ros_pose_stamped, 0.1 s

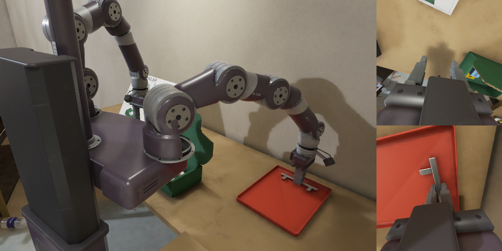R 526 -449 819, 1 0 -100, 98 -19 1, 12. L 365 219 947, 1 0 -100, 0 -100 0, 56. Base. Camera -363 -539 1396, 75 52 -41, 58 -82 2
right_pose: {position: {x: 0.5261, y: -0.4493, z: 0.8193}, orientation: {x: 0.772, y: 0.636, z: 0.002, w: 0.002}}
right_gripper: {position: 0.0115}
left_pose: {position: {x: 0.3653, y: 0.2187, z: 0.9467}, orientation: {x: 1.000, y: -0.001, z: 0.004, w: 0.000}}
left_gripper: {position: 0.0560}
base: {forward: 0.0000, left: 0.0000, turn_left: 0.000}

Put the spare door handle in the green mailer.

right_pose: {position: {x: 0.5262, y: -0.4491, z: 0.8408}, orientation: {x: 0.772, y: 0.636, z: 0.002, w: 0.002}}
right_gripper: {position: 0.0086}
left_pose: {position: {x: 0.3653, y: 0.2186, z: 0.9468}, orientation: {x: 1.000, y: -0.001, z: 0.003, w: 0.001}}
base: {forward: -0.0001, left: 0.0000, turn_left: 0.000}
